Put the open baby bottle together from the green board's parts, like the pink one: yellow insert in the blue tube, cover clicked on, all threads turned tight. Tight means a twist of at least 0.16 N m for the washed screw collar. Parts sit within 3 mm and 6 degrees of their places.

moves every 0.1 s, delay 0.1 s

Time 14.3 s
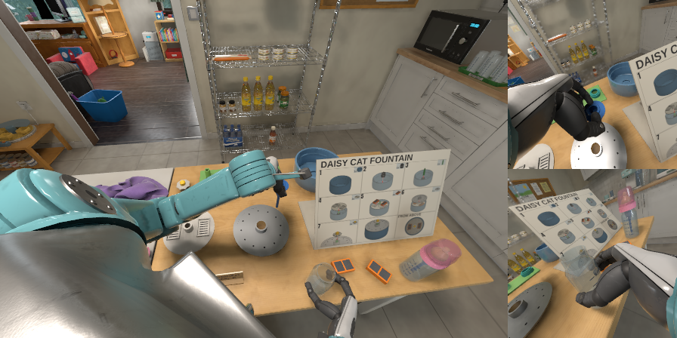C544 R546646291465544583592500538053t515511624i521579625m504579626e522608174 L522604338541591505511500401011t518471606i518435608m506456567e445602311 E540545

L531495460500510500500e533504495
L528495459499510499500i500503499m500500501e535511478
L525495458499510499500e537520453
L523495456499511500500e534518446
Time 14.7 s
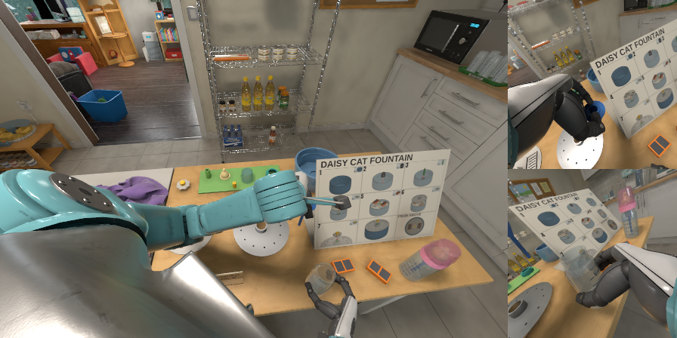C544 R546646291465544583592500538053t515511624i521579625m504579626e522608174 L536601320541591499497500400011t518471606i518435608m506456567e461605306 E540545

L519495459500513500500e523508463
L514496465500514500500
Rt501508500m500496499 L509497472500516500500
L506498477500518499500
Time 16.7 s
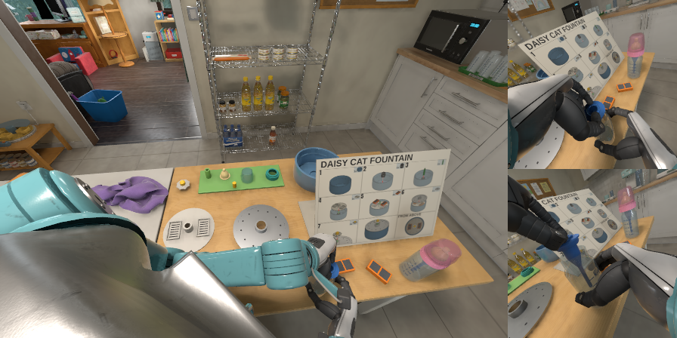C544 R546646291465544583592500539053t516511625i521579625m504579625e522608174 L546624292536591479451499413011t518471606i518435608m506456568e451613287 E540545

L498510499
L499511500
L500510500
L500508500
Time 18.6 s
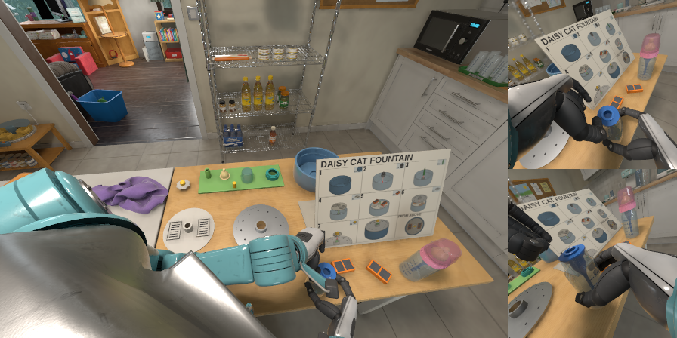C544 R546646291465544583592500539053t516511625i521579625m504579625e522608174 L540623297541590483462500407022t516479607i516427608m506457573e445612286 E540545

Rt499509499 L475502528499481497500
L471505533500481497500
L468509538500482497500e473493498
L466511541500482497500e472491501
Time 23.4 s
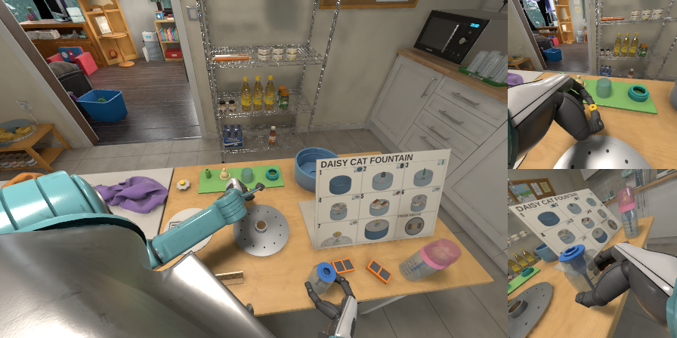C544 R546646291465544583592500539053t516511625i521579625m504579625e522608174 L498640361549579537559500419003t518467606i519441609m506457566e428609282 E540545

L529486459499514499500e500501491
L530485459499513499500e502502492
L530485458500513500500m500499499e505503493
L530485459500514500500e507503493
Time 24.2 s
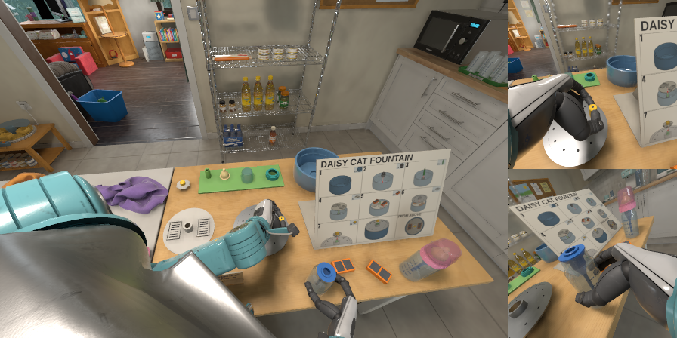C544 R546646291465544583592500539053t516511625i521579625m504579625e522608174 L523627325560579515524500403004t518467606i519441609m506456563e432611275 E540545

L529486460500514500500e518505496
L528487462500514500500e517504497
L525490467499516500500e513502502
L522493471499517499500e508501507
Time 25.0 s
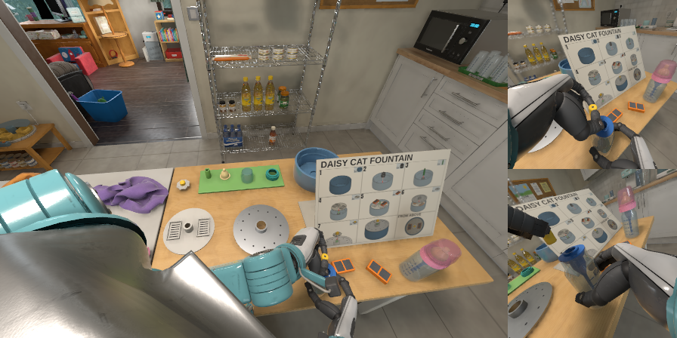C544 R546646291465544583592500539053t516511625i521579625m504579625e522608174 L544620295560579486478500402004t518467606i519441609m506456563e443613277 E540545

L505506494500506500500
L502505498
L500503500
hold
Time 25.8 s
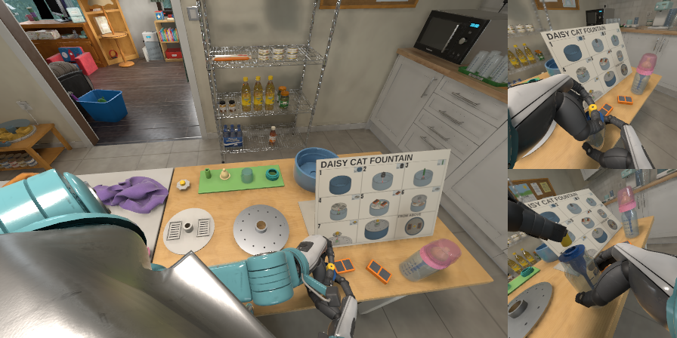C544 R546646291465544583592500539052t515511625i521579625m505579625e522608174 L547623291558579480468500405004t519467606i519441609m506456563e443613278 E540545

L499511501
L499512501
L500510500
L500507500
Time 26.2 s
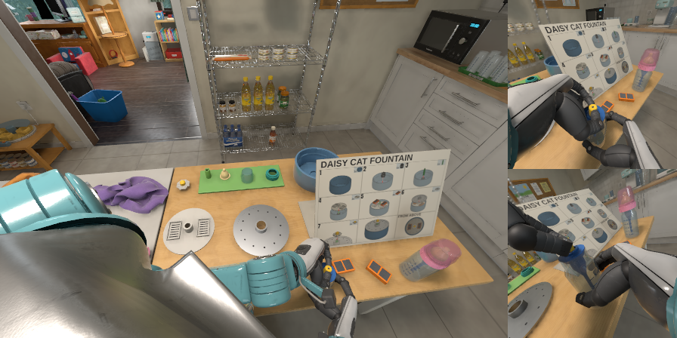C544 R546646291465544583592500539052t515511624i521579625m505579625e522608174 L546627292558579480468500405004t519467606i519441609m506456563e441613278 E540545

L500504500t499497498i501506496
L500502500t499499499i500502499
L500501500t500501500i500500501
Lt500502500i500499500
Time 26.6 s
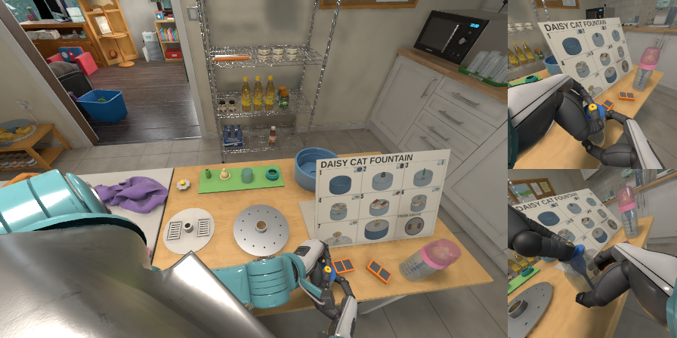C544 R546646291465544583592500539052t515511624i521579625m505579625e523608174 L546628292558579480468500405004t519467606i519441608m506456563e440613278 E540545

Lt500503500i500498500
Lt500503500i500497500
Lt499506501i499492500m500500502
Li499490500m500501506
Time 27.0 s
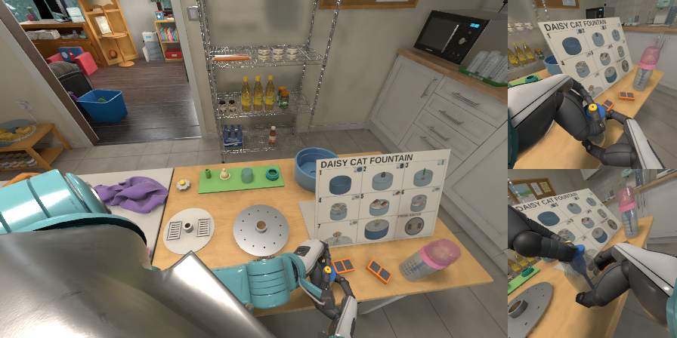C544 R546646291465544583592500539052t515511624i521579625m505579625e523608174 L546628292558579480468500405008t519471606i519439608m506456563e440613278 E540545

L500500500t499502500i498491500m500502507
Rt501509499m500496499 Li498496500m500501507
L499496500t499502499i499498499m500500506
L497490501e500500505
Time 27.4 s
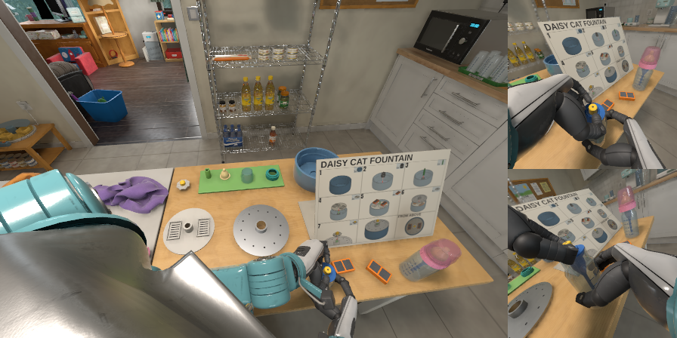C544 R546646291465544583592500539052t515511624i521579625m505579625e522608174 L546628292558579480468500405015t518474607i517430608m506457571e440613278 E540545

L493486505500498500500e499499505
L489485510500495500500e497499501
L484488515500490500500e494499495
L480493521500486499500e492499492
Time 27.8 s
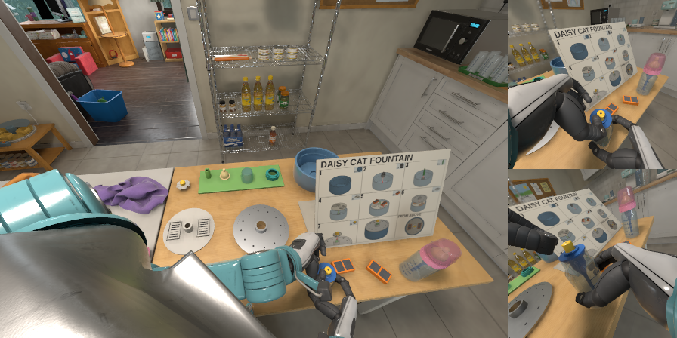C544 R546646291465544583592500539052t516511624i521579625m505579625e522608174 L543623295559579483474500404019t517477606i517429607m506457574e439612279 E540545

L477497526500484499500e489498492
L474500530500484500500e487497494
L472503533500485500500e484495498
L469505536500486500500e479493503
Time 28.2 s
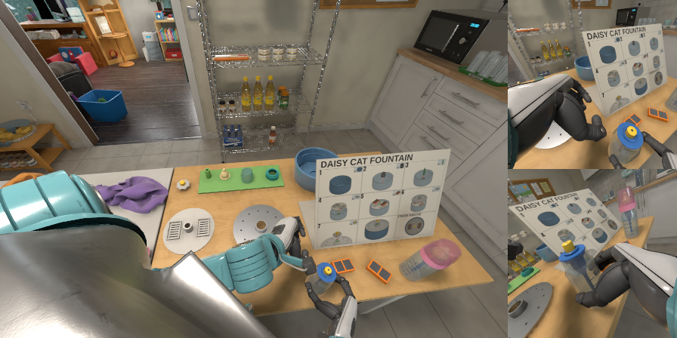C544 R546646291465544583592500539052t516511624i521579625m505579625e522608174 L532621307562578497496499400019t517477606i517429607m506457574e434612276 E540545

L467506538501487500500e477491506
L467507539501488500500e477490507
L467508540500488500500e479489507
L467508540500488500500e480489507
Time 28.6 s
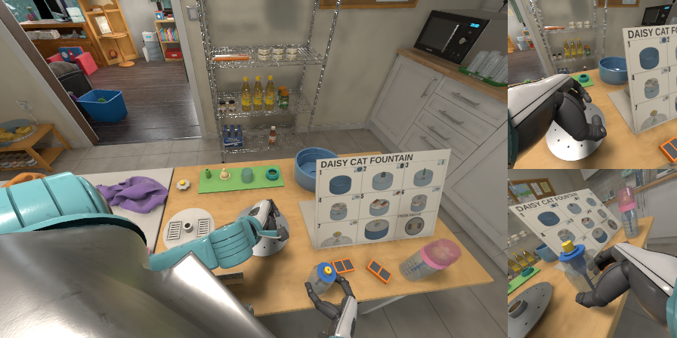C544 R546646291465544583592500539052t516511624i521579625m505579625e523608174 L518624324562578509515500401019t517477606i517429607m506457574e425608278 E540545

L466508539500488500500e482490506
L466508539500488501500e485491506
L467507540501488501500e488492506
L466507540501488500500e489492506
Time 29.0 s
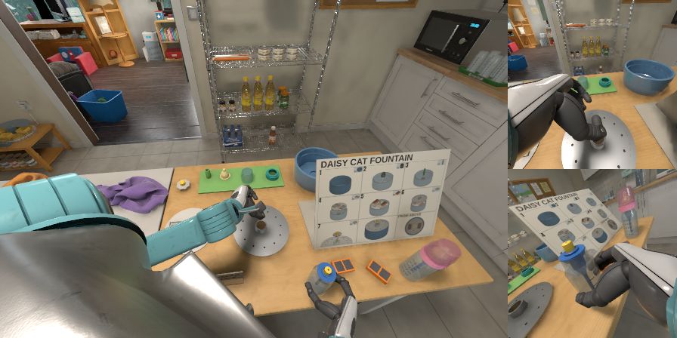C544 R546646291465544583592500539052t516511624i521579625m505579625e523608174 L504628342559578519532499405019t517477606i517429607m506457574e417603281 E540545

L466507540500488500500
L467507540500488500500
L467507540501488500500e496495507
L467508539501488501500e497495509
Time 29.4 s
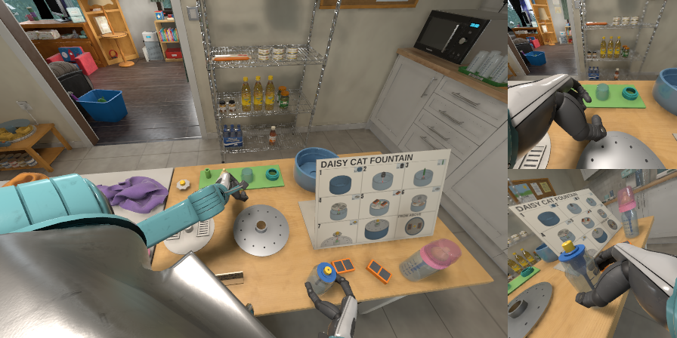C544 R546646291465544583592500539052t516511624i521579625m505579625e522608174 L489631359555578529548499412019t517477606i517429607m506457574e413600284 E540545

L467507539500488500500e500497510
L467507540500488500500e502499511
L467508540501489500500e503499512
L468508539501489500500e505500513
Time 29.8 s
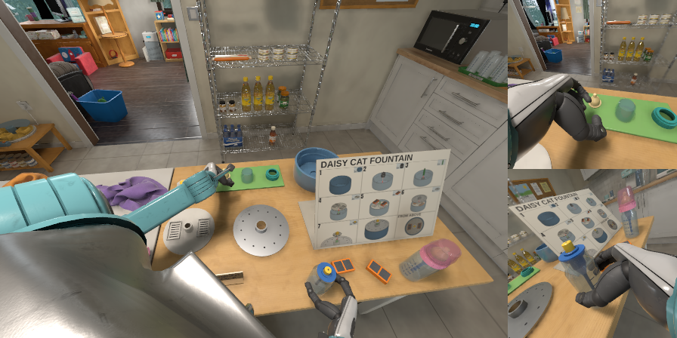C544 R546646291465544583592500539052t516511624i521579625m505579625e522608174 L475634377550578539562499422019t517477606i517429607m506457574e412599288 E540545

L473509534500490501500e508501513
L481511528500492501500e510502512
L489512519500495500500
L496511510500497500500
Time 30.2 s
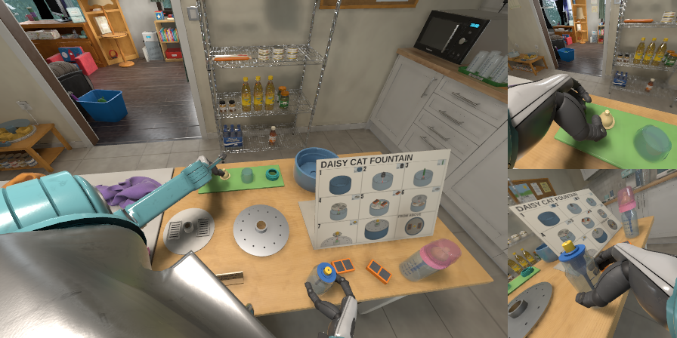C544 R546646291465544583592500539052t516511624i521579625m505579625e522608174 L464638391544578545572500430019t517477606i517429607m506457574e415599294 E540545

L500507504
hold
L500501500
hold
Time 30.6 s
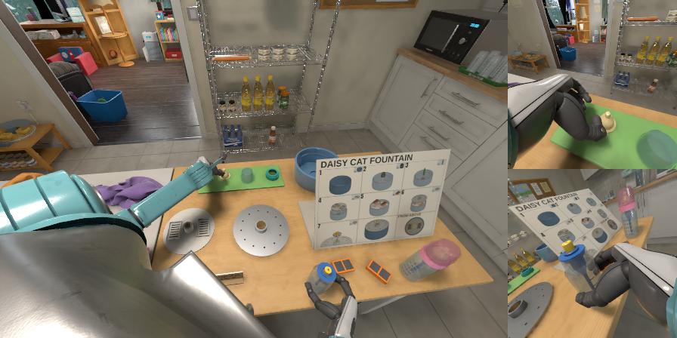C544 R546646291465544583592500539052t516511624i521579625m505579625e522608174 L464641393543578546573500431019t517477606i517429607m506457574e418600295 E540545

hold
hold
L504505503t500496500i500504500
L507510506t500498500i500502500
L510514509
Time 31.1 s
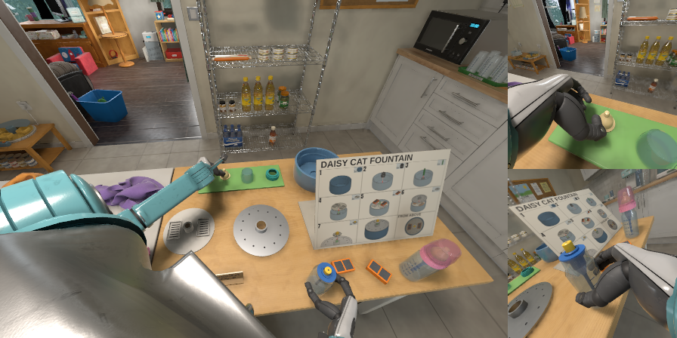C544 R546646291465544583592500539052t516511624i521579625m505579625e523608174 L465643394543578546573500432016t517475606i517431607m506457574e419600296 E540545

L511515509t500501500
L509514508t500498499i500503499m500500499
L507512507t501497500i501504500m500500501
L505509505t501496501
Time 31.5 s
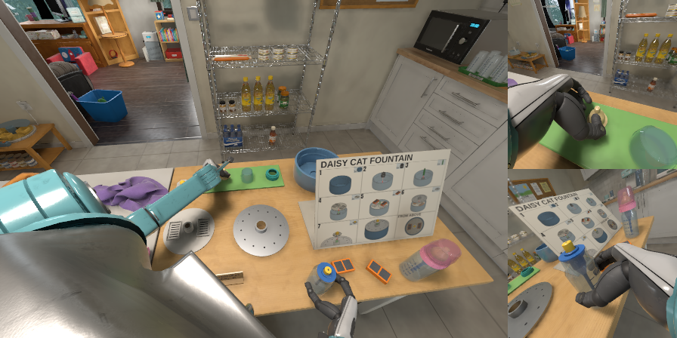C544 R546646291465544583592500539052t516511624i521579625m505579625e522608174 L469649397543578546573500431014t517474606i517432607m506457573e425603298 E540545

L503505503i500504501
L501502502t500497501i500504501
Lt500498500i500504501
Lt500497499i501505500
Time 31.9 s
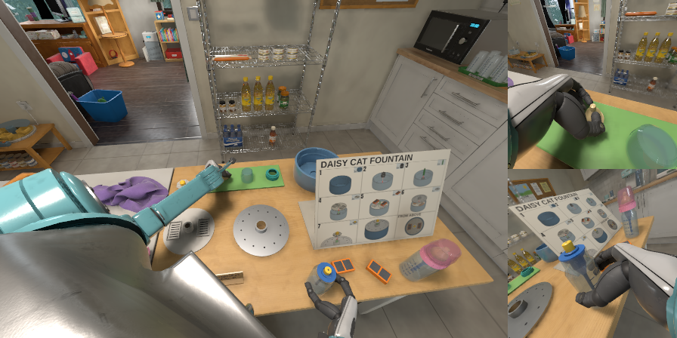C544 R546646291465544583592500539052t516511624i521579625m505579625e522608174 L470651399543578546573500432008t518470607i518437608m506457575e428603299 E540545

Li501505500
Lt500497500i501505500
Lt500497500i500505500
Lt500501500i500501499
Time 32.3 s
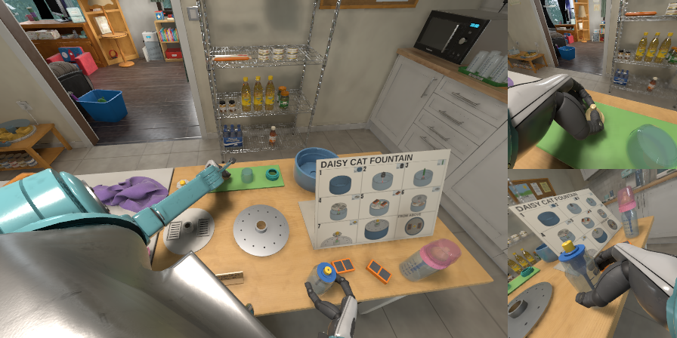C544 R546646291465544583592500539052t516511624i521579625m505579625e522608174 L470651399543578546573500431003t518467606i519442608m506457575e428603299 E540545

Lt500499499i500503498m500500498
L500499499t501496497i501505496m500500497
L501494499t501494497
L503487497500501500500m500500497e493497501
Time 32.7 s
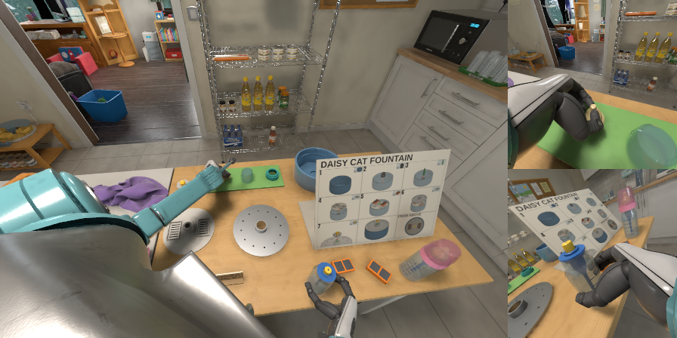C544 R546646291465544583592500539052t516511624i521579625m505579625e522608174 L470650398543578546573500431002t518467606i518443608m507457572e428603299 E540545

L508483488500503500500t500494497i501507497m500500497e489496497
L516482478500506500500m500500497e488498492
L523483468500508500500m500500497e489500487
L528484462500510500500e490501485
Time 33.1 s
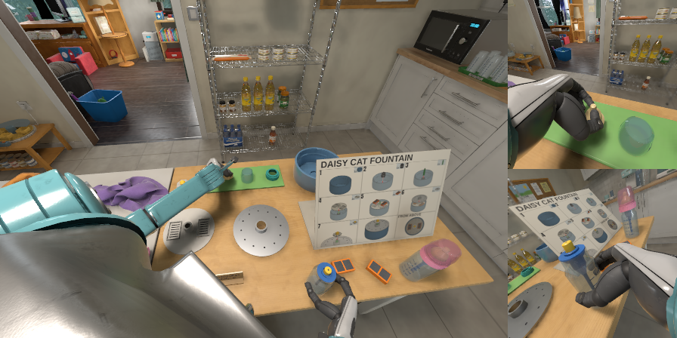C544 R546646291465544583592500539052t516511624i521579625m505579625e523608174 L475643392546578543569500427001t518466606i518443608m507457569e424602297 E540545

L530485459500511500500m500500497e491501484
L531486458500511500500e493501486
L532486457500511499500m500500497e495501487
L532486458500512499500e497502489
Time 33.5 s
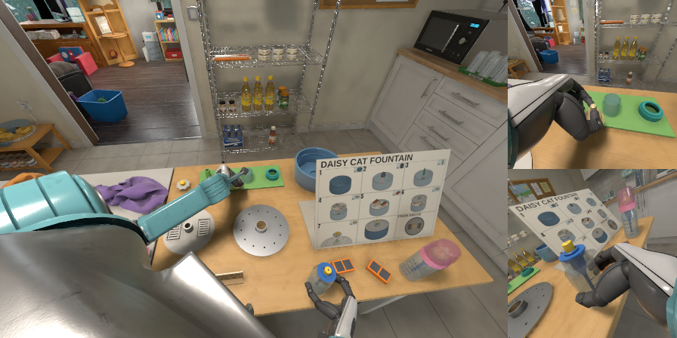C544 R546646291465544583592500539052t516511624i521579625m505579625e523608174 L488636373552578536556500417001t518466606i518443608m507457566e420603291 E540545

L531486458500512500500e499503490
L531485458499511500500m500499498e502503492
L531485458499511500500e505504493
L531486458500512500500e507505493
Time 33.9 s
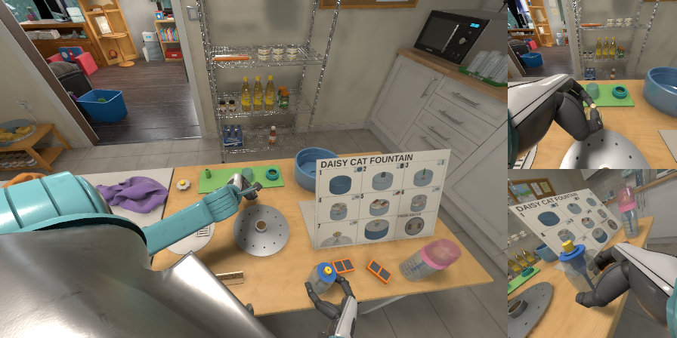C544 R546646291465544583592500539052t516511624i521579625m505579625e522608174 L502630355557578526542500409001t518466606i518443608m507456564e420604287 E540545

L531486458500512500500e510507493
L532485458500511499500e513507494
L532485458500511499500e517508495
L533485459499511500500e521509495
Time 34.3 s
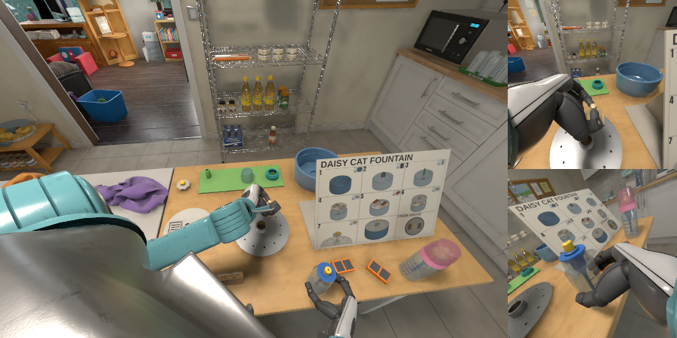C544 R546646291465544583592500539052t516511624i521579625m505579625e522608174 L515624336561578517526500404001t518466606i518443608m507456563e424607283 E540545

L534486460499511500500e525510495
L535486461500511500500e528510495
L535487461500512500500e529509494
L533487462500512500500e528507494
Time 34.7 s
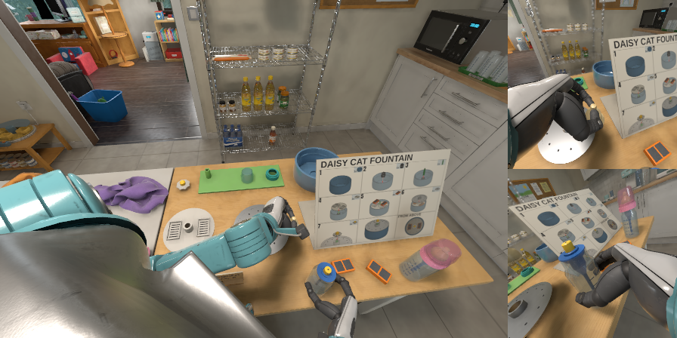C544 R546646291465544583592500538052t516511624i521579625m505579625e522608174 L530618318562578507510500401001t518466606i518443608m507456563e435611281 E540545

L528490463499514500500e521505497
L524493464499516500500e514503500
L520496466499517499500e508501504
L517499470500518499500
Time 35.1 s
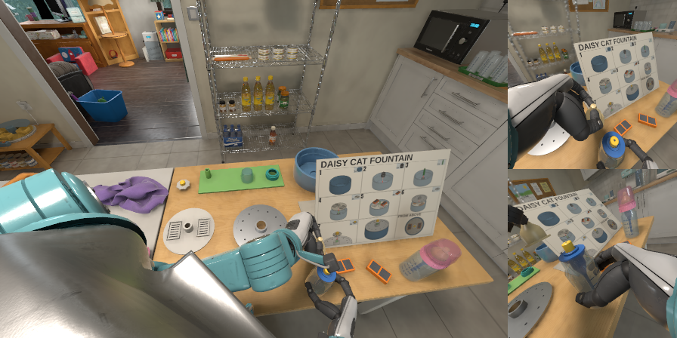C544 R546646291465544583592500539052t516511624i521579625m505579625e522608174 L542614302562578493489500401001t518466606i518443608m507456563e445613279 E540545

L513503477500515500500
L509507484499510500500
L505507491499506500500
L501506496
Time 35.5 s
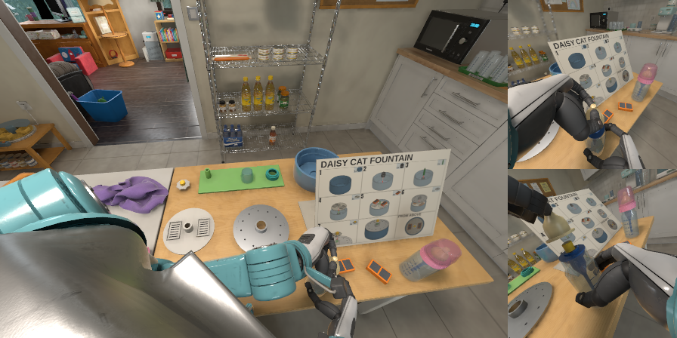C544 R546646291465544583592500539052t516511624i521579625m505579625e522608174 L547615292560578481471499404002t518466606i518443608m507456563e446613281 E540545

L500504500
hold
hold
L500500500
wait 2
L499502499
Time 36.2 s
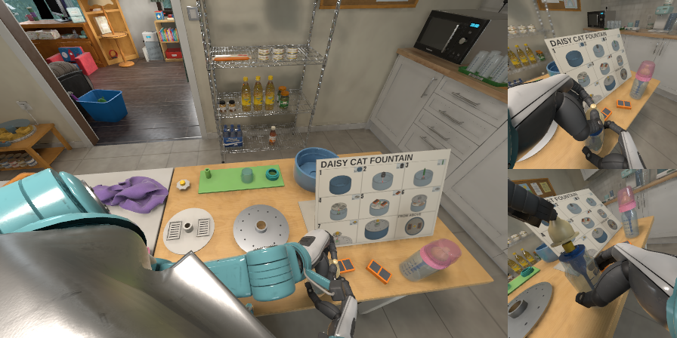C544 R546646291465544583592500539052t516511624i521579625m505579625e522608174 L547617292560578480469499405002t518466606i518443608m507456563e445613281 E540545

Rt502509500m499496500 L498504499
L498507499
L499509500
L499510500
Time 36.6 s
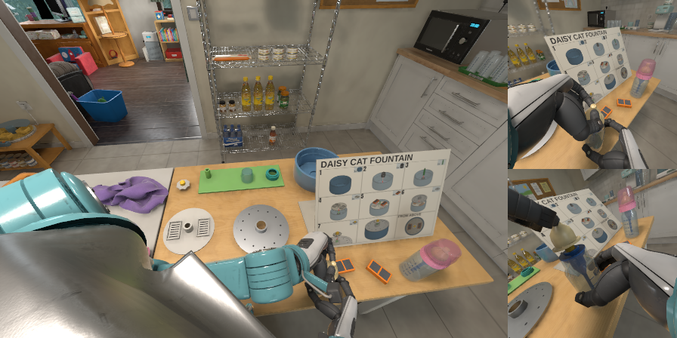C544 R546646291465544583592500539052t517511624i521579625m504579625e522608174 L546619291560578480470499405002t518466606i518443608m507456563e444613281 E540545

L500508500
L500506500
Rt499509499m500496499 L500505500500500500500t500496498i501506497
Lt499499499i500502499
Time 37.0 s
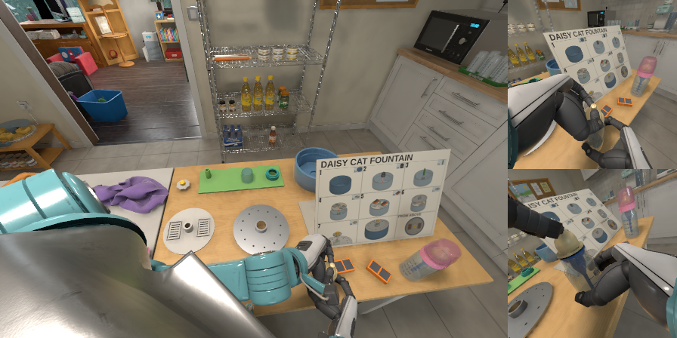C544 R546646291465544583592500539052t517511625i521579625m504579626e523608174 L546621292560577480469500405002t518466606i518443608m507456563e442613280 E540545

L500503500t500501500i500499500
L500502500
Lt500502500i500498500
Lt500503500i500497500
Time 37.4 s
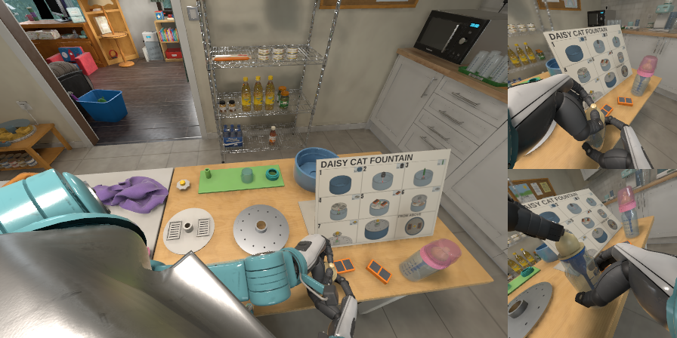C544 R546646291465544583592500539052t516511624i521579625m504579625e522608174 L546622292560578480469500405003t518467606i518442608m507456563e442613280 E540545

Lt499506501i499492500m500500502
Lt499506500i499492500m500501506
Lt499503500i499495500m500502507
Rt499512499i500493500m500495499 L500499500i500498500m500501507
